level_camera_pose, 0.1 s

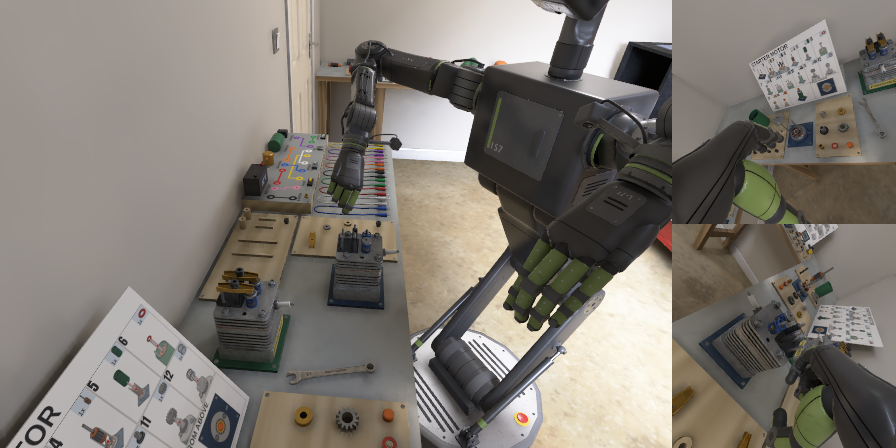R 26 507 817, -30 95 -1, 3 0 -100, 19, tips 16 23 107, 17 70 108, 6 44 74, -10 40 66, -21 39 59. L 260 312 330, 0 100 0, 90 0 43, 96, tips 15 12 123, 21 -106 124, 4 -106 125, -13 -107 122, -28 -104 102. Base. Camera 652, 1 56 83, 100 -2 0
R507627454470595499503500400019t500500500i500500500m500500500r500500500l500500500 L565578332500600500590500543096t500500500i500500500m500500500r500500500l500500500 B500500500

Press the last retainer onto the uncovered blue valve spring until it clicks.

R504630460471596494519500402019i500501500r500500499
